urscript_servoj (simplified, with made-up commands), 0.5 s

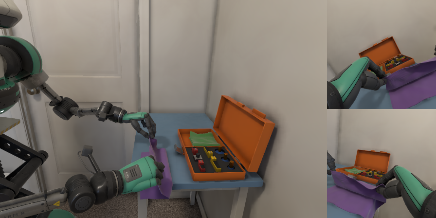R joints 32 53 -41 95 54 0 31, 624 -191 829, 49 60 -63, 80 -3 60, 0, tips 15 37 125, 24 49 125, 8 49 127, -10 43 56, -22 42 51. L joints 34 21 -42 102 -16 -43 60, 623 18 844, 57 -27 -77, -80 2 -60, 0, tips 14 -36 125, 23 -47 125, 7 -48 126, -10 -43 56, -22 -42 51. Torso joints 202. Base. Camera 581 -645 1175, 12 94 -31, 99 -12 3
right: servoj([0.5652, 0.9315, -0.7136, 1.6572, 0.9365, 0.0077, 0.5429])
right: rq_move(255)
right: set_thumb([0.015, 0.037, 0.125])
right: set_index([0.024, 0.049, 0.125])
right: set_middle([0.008, 0.049, 0.127])
right: set_ring([-0.010, 0.043, 0.056])
right: set_little([-0.022, 0.042, 0.051])
left: servoj([0.5924, 0.3686, -0.7379, 1.7865, -0.2738, -0.7546, 1.0487])
left: rq_move(255)
left: set_thumb([0.014, -0.036, 0.125])
left: set_index([0.023, -0.047, 0.125])
left: set_middle([0.007, -0.048, 0.126])
left: set_ring([-0.010, -0.043, 0.056])
left: set_little([-0.022, -0.042, 0.051])
set_torso([0.202])
set_base([0.000, 0.000, 0.0000])

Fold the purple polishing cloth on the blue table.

right: servoj([0.5070, 0.9440, -0.7654, 1.6300, 0.8933, 0.2268, 0.5291])
right: set_thumb([0.016, 0.051, 0.121])
right: set_index([0.022, 0.043, 0.123])
right: set_middle([0.006, 0.042, 0.123])
right: set_little([-0.021, 0.042, 0.050])
left: servoj([0.4434, 0.3533, -0.7009, 1.8082, -0.5193, -0.6292, 1.1500])
left: set_thumb([0.016, -0.051, 0.121])
left: set_index([0.022, -0.043, 0.123])
left: set_middle([0.006, -0.041, 0.123])
left: set_ring([-0.011, -0.043, 0.055])
